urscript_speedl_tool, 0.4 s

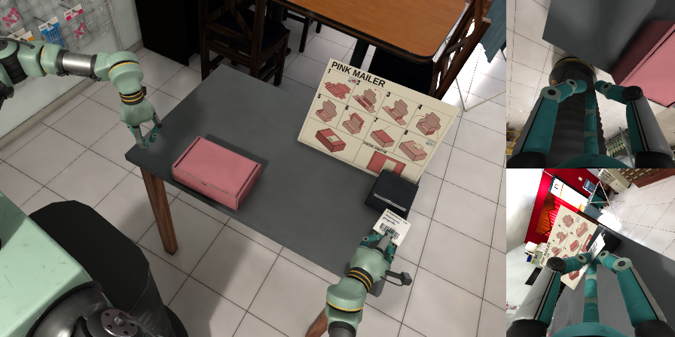R 408 815 418, 63 10 77, -7 99 -8, 0, tips 0 -7 146, 5 4 146, -5 4 146. L -259 818 706, 9 99 -11, 86 -2 51, 15, tips 0 16 147, 13 -8 146, -13 -8 146. Base. Camera 1753, 6 80 60, 100 -7 0

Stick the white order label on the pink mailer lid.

speedl(in_tool([-0.008, -0.009, -0.010, 0.01, 0.00, 0.00]), a=5) # right
rq_move(191) # right
set_thumb([0.000, 0.000, 0.000]) # right
set_index([0.000, 0.000, 0.000]) # right
set_middle([0.000, 0.000, 0.000]) # right
speedl(in_tool([0.004, -0.011, -0.003, -0.01, 0.00, 0.00]), a=5) # left
rq_move(227) # left
set_thumb([0.000, 0.000, 0.000]) # left
set_index([0.000, 0.000, 0.000]) # left
set_middle([0.000, 0.000, 0.000]) # left
set_base([-0.002, 0.002, 0.002])
